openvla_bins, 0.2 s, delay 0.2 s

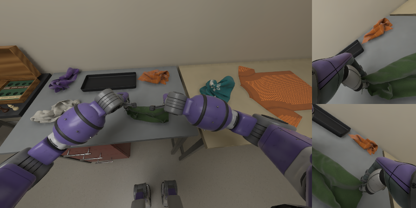R 55 25 579, 0 58 82, 3 -82 58, 0, tips 14 38 125, 22 49 125, 6 48 126, -10 43 56. L -158 18 584, 0 58 82, 9 81 -58, 0, tips 15 -38 125, 21 -51 126, 3 -47 125, -10 -43 56. Base. Head -5 55. Camera 1341, 0 -57 -82

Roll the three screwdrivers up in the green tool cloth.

125 119 123 131 126 126 0 128 128 128 128 128 128 128 128 128 128 128 128 125 121 122 131 128 128 0 128 128 128 128 128 128 128 128 128 128 128 128 128 128 128 128 128
